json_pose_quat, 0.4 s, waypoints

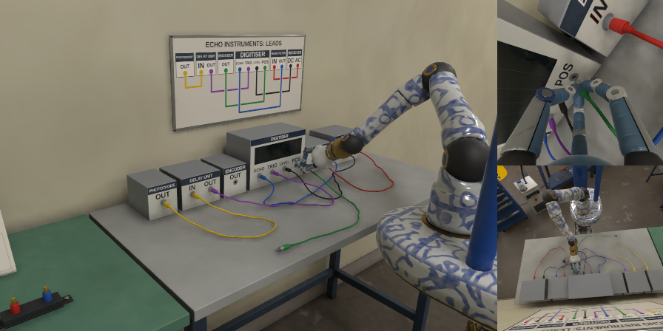R 685 -113 919, 84 -1 -55, -55 -1 -84, 5, tips 0 -6 145, 12 4 146, -11 4 146. Base. Camera -330 1025 1435, 72 -61 -33, -64 -77 2
{"arm": {"position": [0.685, -0.113, 0.919], "rotation": [0.333, -0.625, 0.618, -0.342], "gripper": 0.005, "thumb": [0.000, -0.006, 0.145], "index": [0.012, 0.004, 0.146], "middle": [-0.011, 0.004, 0.146]}, "base": [0.000, 0.000, 0.000]}

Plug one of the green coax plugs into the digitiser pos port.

{"arm": {"position": [0.693, -0.113, 0.919], "gripper": 0.001, "thumb": [0.000, -0.001, 0.142], "index": [-0.012, -0.002, 0.131], "middle": [0.012, -0.002, 0.132]}, "base": [0.000, 0.000, 0.001]}
